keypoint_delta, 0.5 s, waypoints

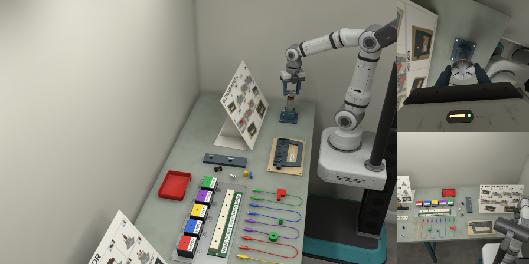R 413 1113 1823, 0 100 0, 99 0 12, 55. Base. Camera 1269, -3 59 81, 100 5 0

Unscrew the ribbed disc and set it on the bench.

R500500500524501467475501533 B500500500
